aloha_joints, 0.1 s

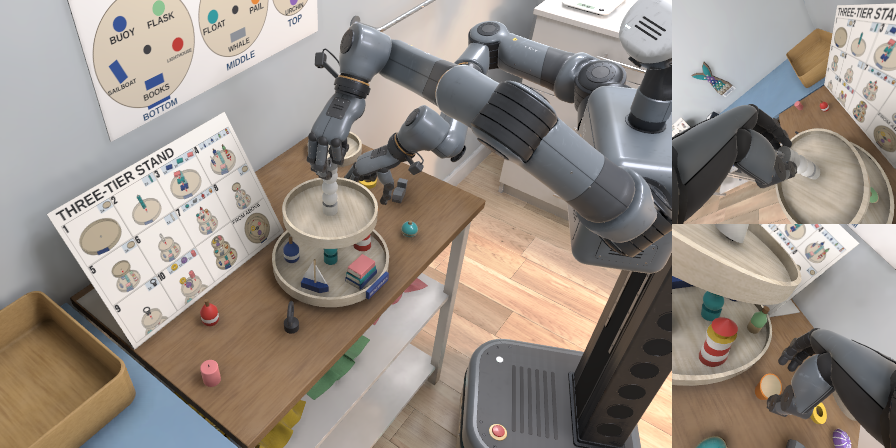R joints 76 57 -81 125 45 -78 92, 545 -41 71, 1 0 -100, 100 0 1, 49, tips 17 14 124, 26 79 125, 6 80 124, -13 40 67. L joints 128 44 -109 90 105 -101 130, 603 120 273, -2 2 -100, -30 -96 -1, 21, tips 17 -28 123, 25 -65 124, 6 -67 125, -14 -43 57. Torso joints 543. Base. Camera 393 1018 970, 16 -72 -68, -98 -21 0
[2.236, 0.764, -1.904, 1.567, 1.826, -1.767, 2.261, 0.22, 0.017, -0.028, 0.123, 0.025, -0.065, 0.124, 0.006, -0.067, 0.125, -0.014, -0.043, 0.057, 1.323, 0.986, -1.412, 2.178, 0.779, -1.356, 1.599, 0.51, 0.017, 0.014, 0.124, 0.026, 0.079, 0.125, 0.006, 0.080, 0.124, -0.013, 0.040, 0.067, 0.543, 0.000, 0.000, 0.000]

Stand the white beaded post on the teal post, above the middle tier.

[2.238, 0.983, -1.881, 1.835, 1.618, -1.508, 1.925, 0.07, 0.019, -0.046, 0.118, 0.024, -0.056, 0.122, 0.006, -0.056, 0.121, -0.013, -0.043, 0.056, 1.324, 0.983, -1.412, 2.174, 0.781, -1.357, 1.598, 0.51, 0.017, 0.014, 0.124, 0.026, 0.079, 0.124, 0.006, 0.080, 0.124, -0.013, 0.040, 0.067, 0.543, 0.000, 0.000, 0.000]
